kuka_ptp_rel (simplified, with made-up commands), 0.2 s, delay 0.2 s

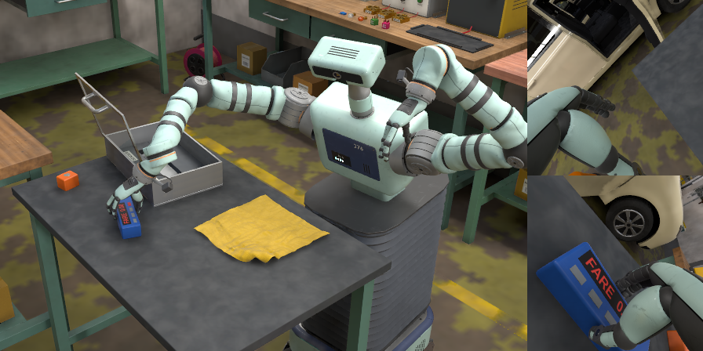R joints 117 66 -102 78 -133 82 -137, 702 -337 853, -9 -19 -98, 90 -44 0, 45, tips 14 14 104, 18 73 107, 3 72 105. L joints 160 100 -80 114 157 -131 98, 404 288 1166, 0 0 -100, -100 0 0, 81, tips 13 10 103, 18 -89 104, 3 -90 105. Torso joints 103. Base. Camera 1595 976 1865, -64 -58 -50, -68 73 1

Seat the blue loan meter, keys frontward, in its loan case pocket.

R: PTP_REL {A1 1.25, A2 0.23, A3 -0.04, A4 -0.08, A5 0.47, A6 1.01, A7 -1.22}
R: GRIP(30.8)
